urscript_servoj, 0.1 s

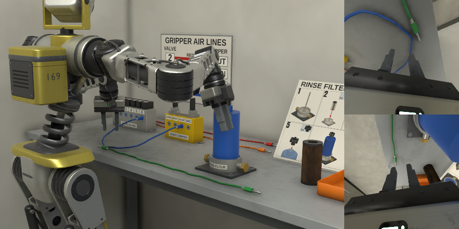R joints 121 105 -117 134 -112 103 -76, 274 -456 171, 7 -32 -94, 98 21 0, 25. L joints 54 33 -77 133 52 -115 137, 301 124 78, 18 19 -96, -73 69 0, 35. Torso joints 464. Base. Camera -848 -1350 475, 70 69 -18, 71 -71 0
servoj([2.1143, 1.8401, -2.0340, 2.3343, -1.9587, 1.8029, -1.3222]) # right
rq_move(197) # right
servoj([0.9449, 0.5722, -1.3525, 2.3265, 0.9022, -2.0129, 2.3888]) # left
rq_move(175) # left
set_torso([0.464])
set_base([0.000, 0.000, 0.0000])

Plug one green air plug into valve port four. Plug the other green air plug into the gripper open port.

servoj([2.0594, 1.9177, -2.0981, 2.2456, -2.0788, 1.7002, -1.3560]) # right
servoj([0.9796, 0.5355, -1.4219, 2.3464, 0.9434, -2.0129, 2.5560]) # left
set_base([0.000, 0.000, 0.0001])
